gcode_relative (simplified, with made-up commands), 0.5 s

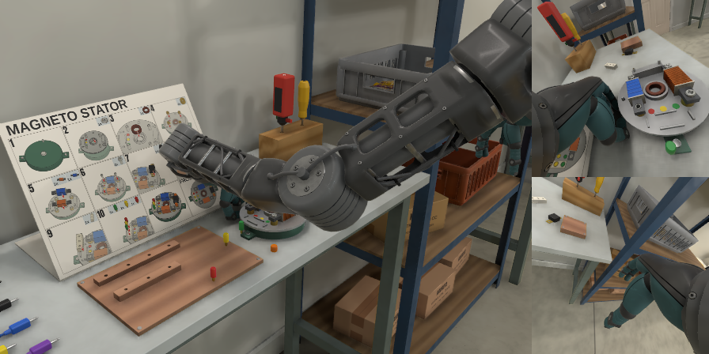R 384 -30 109, 0 0 -100, 100 0 0, 86, tips 15 -4 125, 24 97 125, 6 98 125, -10 40 66. L 481 515 -3, -13 -19 -97, -70 71 -4, 9, tips 17 -30 106, 17 -65 108, 6 -43 74, -10 -40 66. Base. Camera -473 733 529, 88 -25 -41, -27 -96 1

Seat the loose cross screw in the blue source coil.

T1 G91 G1 X0.0 Y0.0 Z0.0 A0.0 B0.0 C0.0 S86.2
T2 G91 G1 X-2.3 Y-2.9 Z-0.8 A0.0 B0.0 C0.0 S9.8
